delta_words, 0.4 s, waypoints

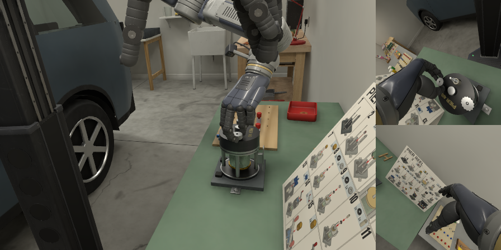R 2 41 250, 0 100 0, 100 0 -8, 96, tips 15 -12 123, 21 106 124, 4 106 125, -13 107 122, -28 104 102. L 91 294 578, 0 100 1, 73 0 68, 20, tips 15 -29 124, 24 -63 126, 6 -64 126, -11 -43 56, -22 -42 51. Base. Camera 1288, -3 42 91, 100 8 0

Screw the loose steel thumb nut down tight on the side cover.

R away 1 tipaway 0 L away 2 ccw 45 open 7t500503500i500496500m500497500r500500500l500500500 B500500500
